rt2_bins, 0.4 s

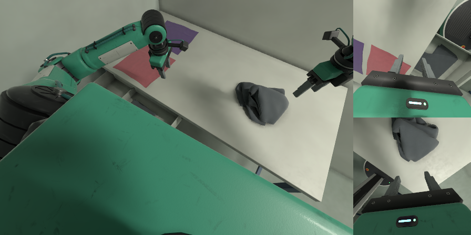R 614 -191 1062, 1 0 -100, 76 -65 0, 67. L 488 323 994, 16 -2 -99, -97 -21 -15, 49. Base. Head 32 63. Camera 111 33 1473, 38 24 -89, 52 -85 0

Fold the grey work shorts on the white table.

0 128 128 128 128 128 128 99 128 128 128 128 128 128 142 188 106 116 128 128
